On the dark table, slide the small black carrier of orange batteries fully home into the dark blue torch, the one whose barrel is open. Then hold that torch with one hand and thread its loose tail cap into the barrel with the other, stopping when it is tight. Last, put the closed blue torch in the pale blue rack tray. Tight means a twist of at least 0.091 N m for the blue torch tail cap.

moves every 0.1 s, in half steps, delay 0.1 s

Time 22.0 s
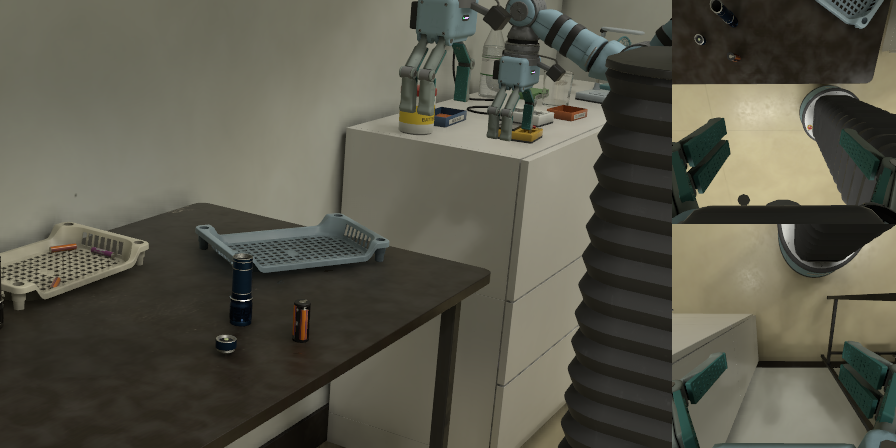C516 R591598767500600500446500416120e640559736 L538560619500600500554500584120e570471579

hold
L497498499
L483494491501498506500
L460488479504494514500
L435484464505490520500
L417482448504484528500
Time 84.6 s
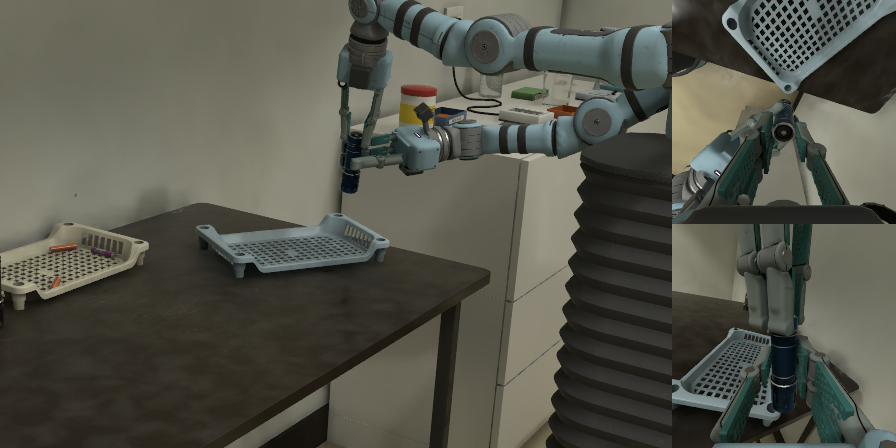C516 R516603725410509457456474586026e622582729 L516591721496596527405487530026e565544668

L502498499495610528500
L502498499496610530500
L502498499496610530500
L502498499496608530500
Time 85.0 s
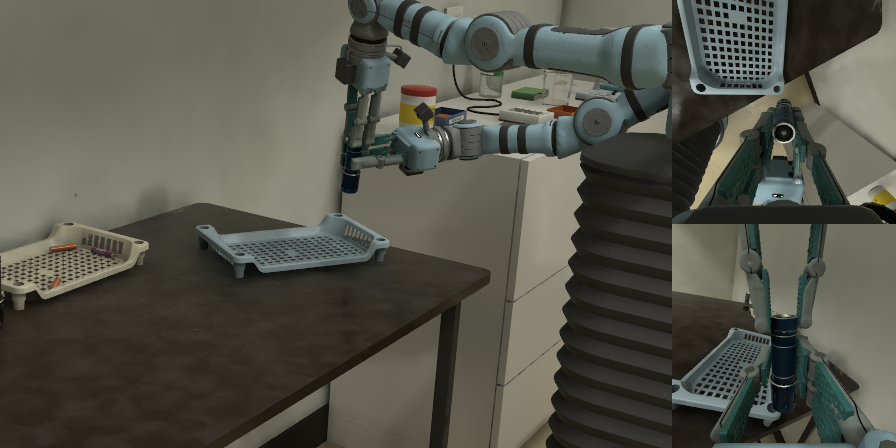C516 R516603725410509457456474586026e622582729 L516591721496596527457474587026e564544668

L502498499495608528500
L502498499495608528500
L502498499496610530500
L502498499496608530500
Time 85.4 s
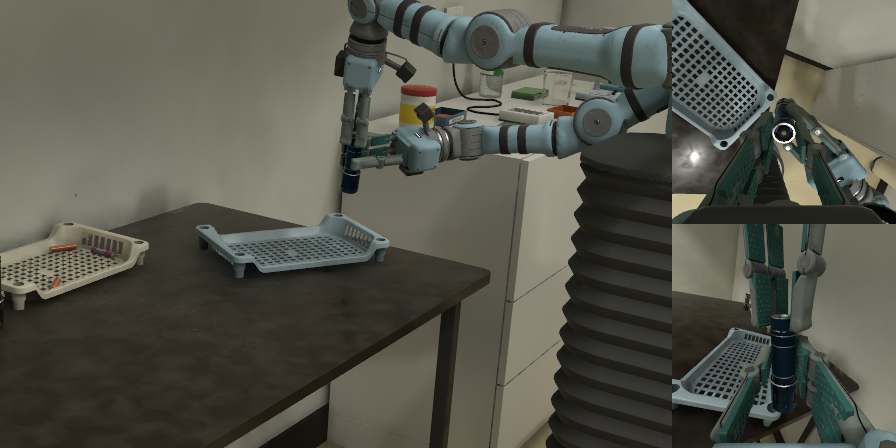C516 R516603725410509457456474586026e622582729 L516591721496596527536476590026e564542668

L502500499496608530500
L502498499496608530500
L502498499495608528500
L502498499495608528500
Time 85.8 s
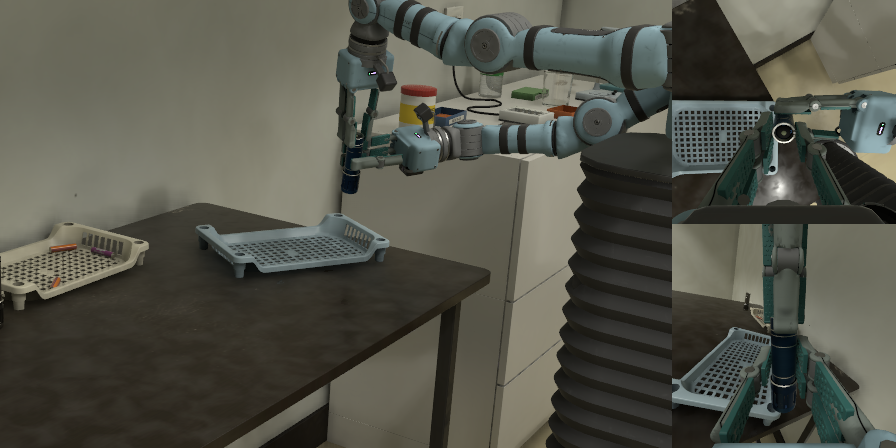C516 R516603725410509457456474586026e622582729 L516591721496596527592493538026e565544668

L502498499496608530500
L501498497496608530500
L501500497496610530500
L501500497496610530500
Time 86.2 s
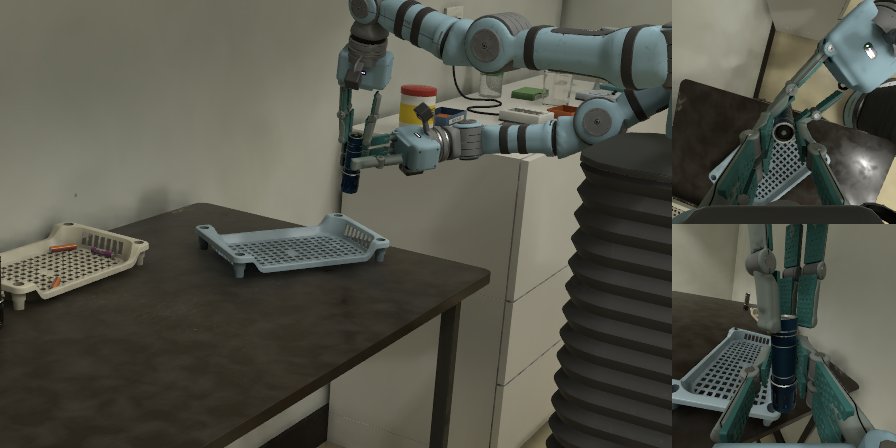C516 R516603725410509457456474586026e622582729 L516591721496596527592514463026e565544668

L502498499496610530500
L502498499495610531500
L502498499495602528500
L502498499497566518500
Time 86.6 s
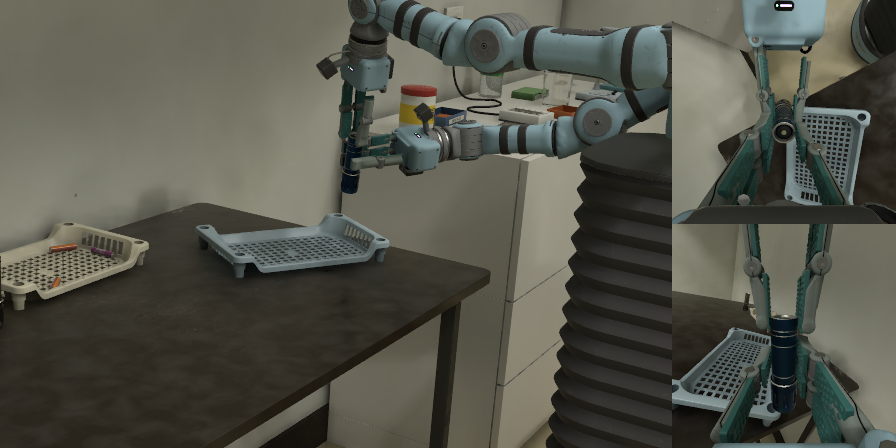C516 R516603725410509457456474586026e622582728 L516591721496596527536526410026e565544668

L499498498500526507500
hold
hold
R503498501497498499538
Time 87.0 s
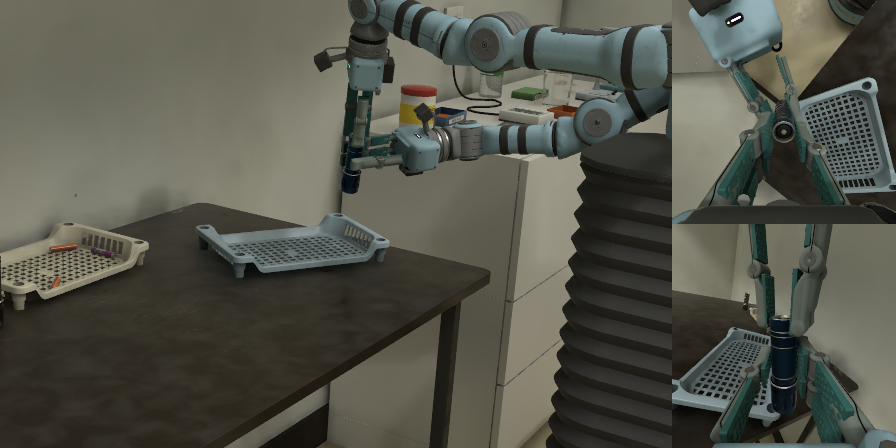C516 R516603725410509457456473586026e622582728 L516591721497596527506527404026e564543668

hold
hold
R500500500500500500500
hold
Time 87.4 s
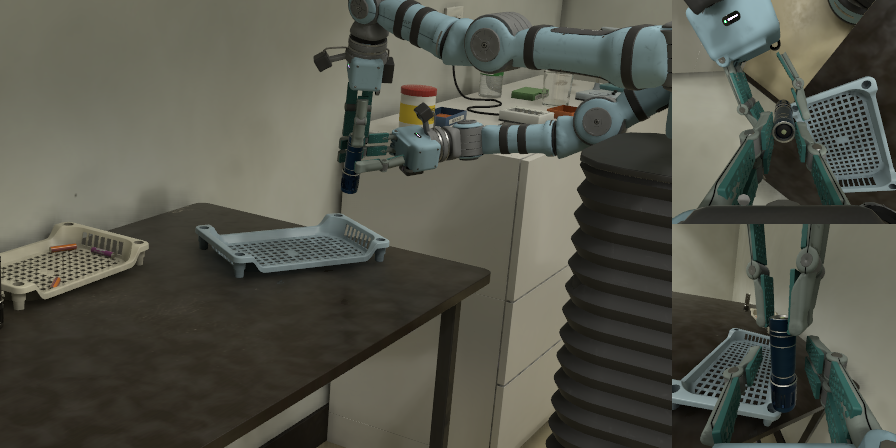C516 R516603725410509456456474586061e622582729 L516591721496596527506527404026e564543668

hold
R503498501
R511496503
R522498510
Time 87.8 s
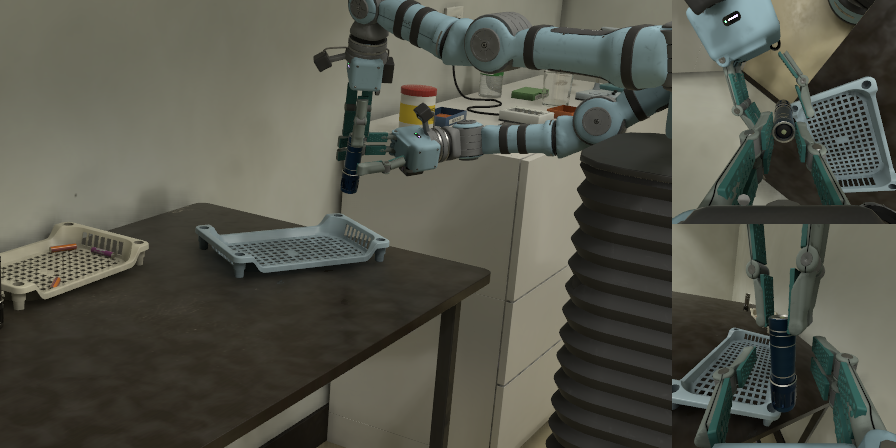C516 R516603725410509457456474586065e622582729 L516591721496596527506527404026e564543668

R540496518
R550494522 L501498497
R546494520 L498502485496500500500
R531496514 L493506465488500500500
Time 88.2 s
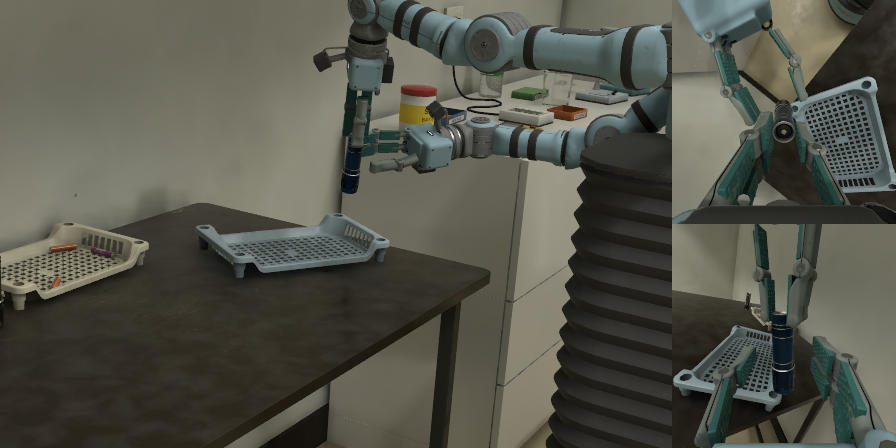C516 R524603728410510457456474586065e629590727 L516591720497596527506527404026e564544668

R516498504 L489512433479500496500
L484516408472500495500
R499498498 L485520402470500496500
R500498500 L487522406472500495500
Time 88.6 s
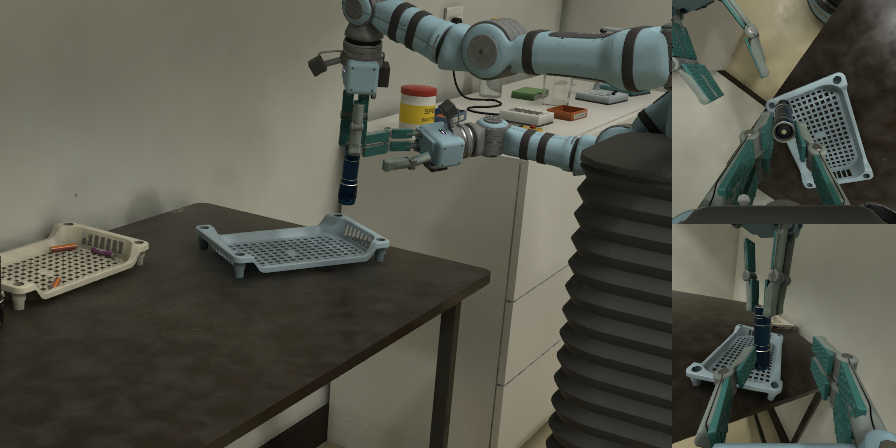C516 R528602730410509457456474586065e633594728 L514593709498599514506514401026e563546665

L492518433480500498500
L495514459489500497500
L499508482495500499500
hold
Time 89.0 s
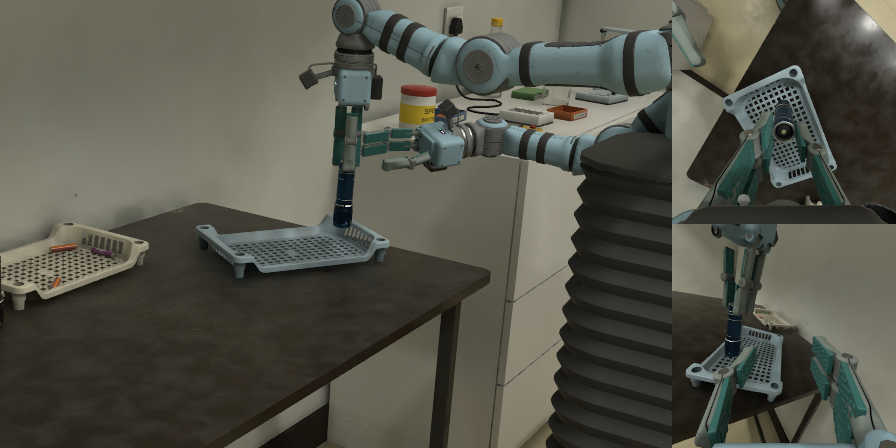C516 R528602730410509456456474586065e633593728 L512597694500600501506501400026e561551661

L502498499
hold
hold
L500506500
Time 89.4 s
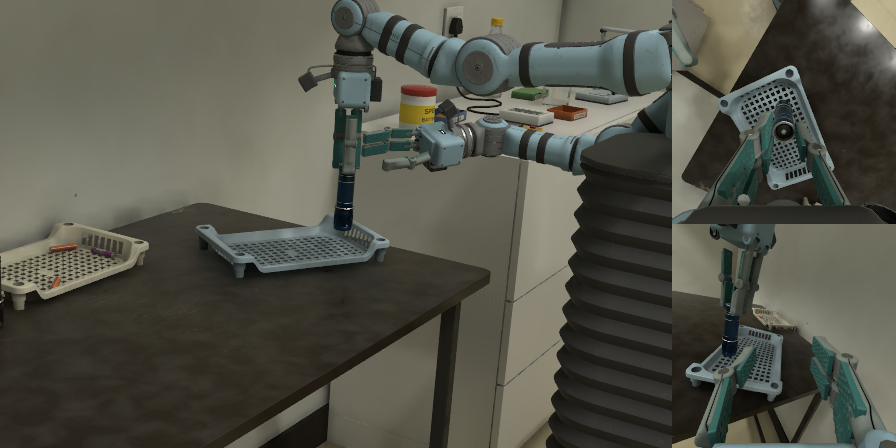C516 R528602730410509457456474586065e633593728 L512597693501600500506500400026e561551661

L500514500
L500526500499500498500
L502534499
L501536502499500498500
